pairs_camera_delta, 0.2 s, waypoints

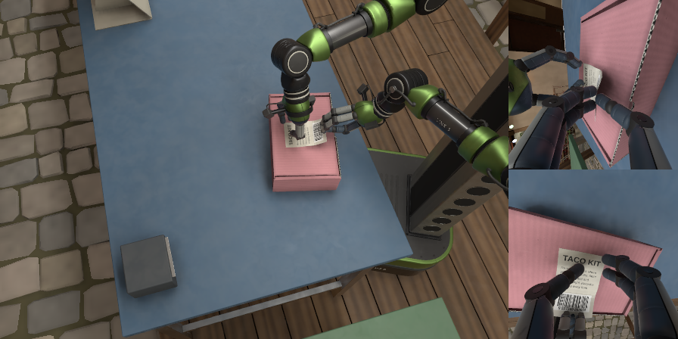R 97 -119 1155, -6 30 95, -37 -89 26, 25, tips 0 -22 146, 12 21 146, -12 20 146. L 191 -114 1146, -87 24 44, 50 35 79, 0, tips 0 11 144, 12 -3 145, -12 -2 146. Base. Camera 1105, 0 -43 -90

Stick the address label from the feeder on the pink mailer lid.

R: position x=+0 y=+4 z=+9 rotation rx=+0.0 ry=+0.0 rz=+0.1 grip=+1 thumb thumb_x=+0 thumb_y=+0 thumb_z=+0 index index_x=+0 index_y=+0 index_z=+0 middle middle_x=+0 middle_y=+0 middle_z=+0 | L: position x=+0 y=+0 z=+0 rotation rx=+0.0 ry=+0.1 rz=-0.1 grip=+1 thumb thumb_x=+0 thumb_y=-4 thumb_z=-1 index index_x=+0 index_y=+4 index_z=-1 middle middle_x=+0 middle_y=+3 middle_z=-2
